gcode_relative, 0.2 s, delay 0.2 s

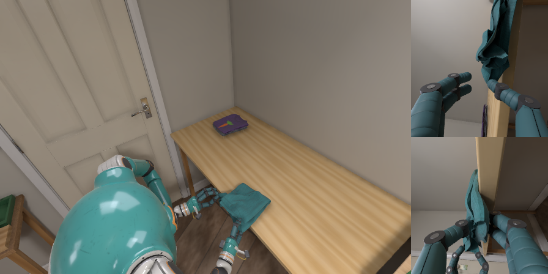R 439 -45 760, 85 53 7, 8 1 -100, 2, tips 0 -13 143, 12 6 144, -12 5 145. L 422 119 803, 98 -18 11, 11 0 -99, 26, tips 0 22 145, 12 -21 146, -12 -21 146. Base. Camera 113 -489 1654, 36 72 -59, 85 -52 -12

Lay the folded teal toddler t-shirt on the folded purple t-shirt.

T1 G91 G1 X0.0 Y0.0 Z0.0 A0.0 B0.0 C0.0 S0.0
T2 G91 G1 X12.1 Y1.6 Z10.4 A-0.1 B3.8 C-0.7 S32.3
T2 M100 (thumb) 0.0 4.3 1.0
T2 M100 (index) 0.0 -1.6 0.4
T2 M100 (middle) 0.0 -1.6 0.3
